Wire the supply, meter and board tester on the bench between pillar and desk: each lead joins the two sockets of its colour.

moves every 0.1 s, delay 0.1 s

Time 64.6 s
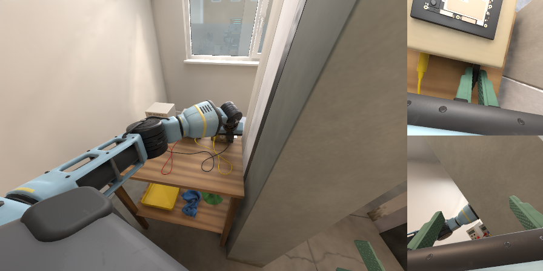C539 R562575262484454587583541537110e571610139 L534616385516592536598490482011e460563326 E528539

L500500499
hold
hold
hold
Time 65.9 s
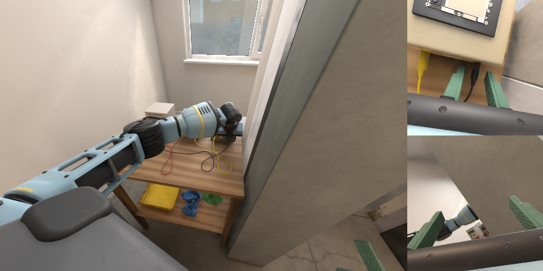C540 R562575262484454587583541537110e570610138 L534615383517591538598490482034e457563325 E528539

L483474479501500501500
L470477479501500502500
L458483480501500503500
L451488482501500503500
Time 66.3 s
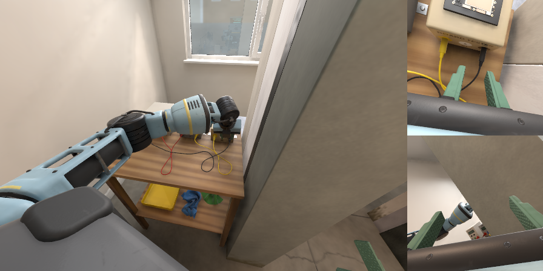C540 R562575262484454587583541537110e570610138 L526605375516591539598491482034e445560328 E528539

L449489482502500503500
L450489482502500503500
L451489482501499503500
L455490483501499503500
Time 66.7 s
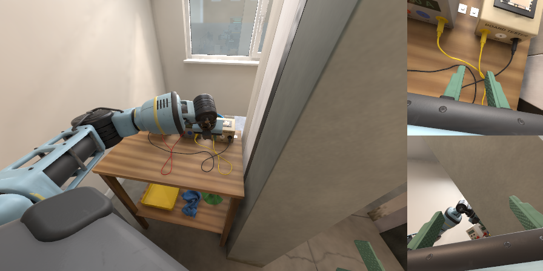C540 R562575262484454587583541537110e570610138 L505599367512590543598496481034e423557328 E528539

L461491486501500502500
L471493490501500502500
L482496494
L492499497
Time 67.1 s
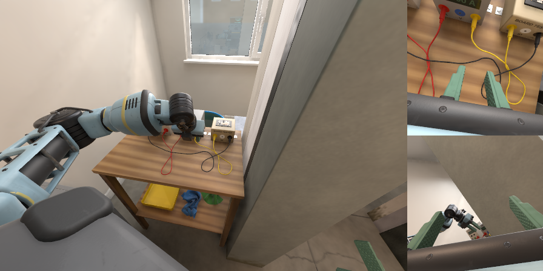C540 R562575262484454587583541537110e571610138 L488595361509589545598499482034e408555324 E528539

hold
hold
hold
hold
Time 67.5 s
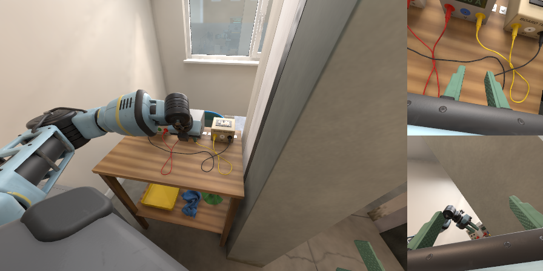C540 R562575262484454587583541537110e570610138 L486595360508589545598500482034e406555323 E528539

hold
hold
hold
hold
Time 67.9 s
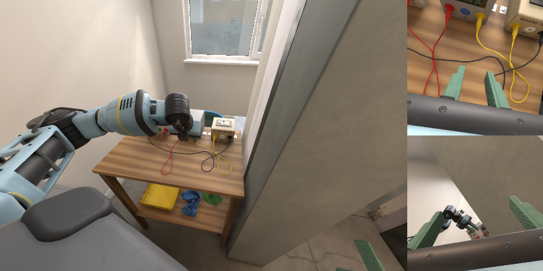C540 R562575262484454587583541537110e570610138 L486595360508589545598500482034e406555323 E528539

hold
hold
hold
hold
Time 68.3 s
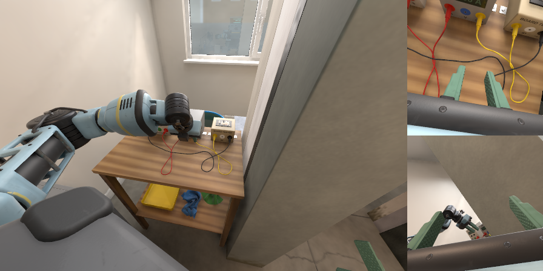C540 R562575262484454587583541537110e570610138 L486595360508589545598500482034e406555323 E528539

done
